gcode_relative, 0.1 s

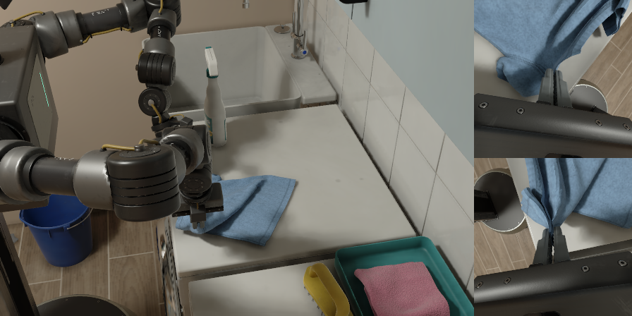R 449 -206 78, 1 28 -96, 100 -3 0, 5. L 439 -7 54, 25 -48 -84, -89 -46 0, 2. Base. Camera 389 -1177 995, 12 79 -61, 98 -18 -3

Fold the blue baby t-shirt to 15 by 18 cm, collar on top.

T1 G91 G1 X-0.5 Y1.1 Z7.4 A0.2 B0.5 C-0.3 S0.0
T2 G91 G1 X0.8 Y0.2 Z10.9 A0.0 B0.0 C0.0 S0.0
